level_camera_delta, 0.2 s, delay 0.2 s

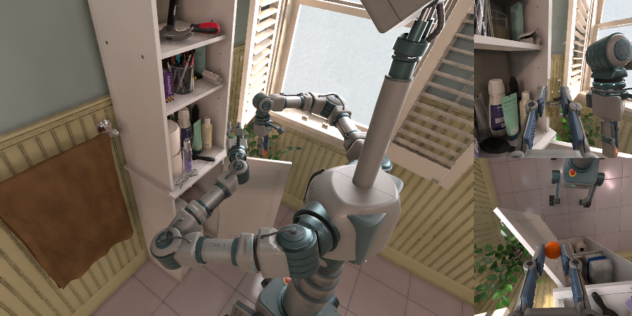R 183 708 911, 16 98 -14, -63 -1 -78, 27. L 42 566 858, -10 -18 98, 99 1 10, 24. Base. Camera 1638, 6 64 76, 100 -9 0

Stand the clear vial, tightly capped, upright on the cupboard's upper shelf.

R491476489501465500489 L526588476500536500490 B500500500
